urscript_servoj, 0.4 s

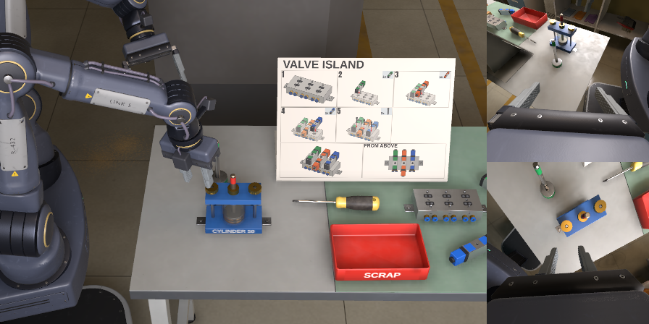R joints 107 -31 108 106 16 57 125, 430 -136 981, 15 7 -99, 76 -64 7, 40. L joints 22 11 1 109 33 65 59, 410 210 978, 16 -74 -65, -98 -16 -6, 110. Torso joints 453. Base. Camera 245 -1216 2037, 19 71 -68, 97 -26 0
servoj([1.8744, -0.5467, 1.8777, 1.8467, 0.2765, 0.9929, 2.1901]) # right
rq_move(163) # right
servoj([0.3812, 0.1970, 0.0132, 1.9052, 0.5776, 1.1301, 1.0308]) # left
rq_move(0) # left
set_torso([0.453])
set_base([0.000, 0.000, 0.0000])

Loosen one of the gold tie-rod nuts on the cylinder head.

servoj([2.0569, -0.7516, 2.0274, 1.5901, 0.3377, 1.2125, 2.1728]) # right
servoj([0.3819, 0.1947, 0.0132, 1.9067, 0.5779, 1.1321, 1.0297]) # left
